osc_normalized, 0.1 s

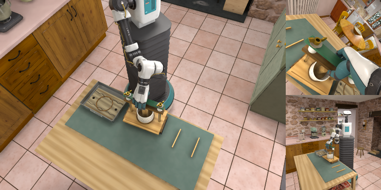R 534 -339 211, -1 1 -100, 67 -74 -1, 34, tips 14 21 124, 21 70 125, 4 69 126, -12 67 122, -28 65 109. Base. Camera 1008 -579 1167, -47 23 -85, 52 86 -5

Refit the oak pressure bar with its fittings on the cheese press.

[0.000, 0.002, -0.005, 0.000, 0.000, 0.000, 0.60, 0.000, 0.000, 0.000, 0.000, 0.000, 0.000, 0.000, 0.000, 0.000, 0.000, 0.000, 0.000, 0.000, 0.000, 0.000, 0.000, 0.000, 0.000]
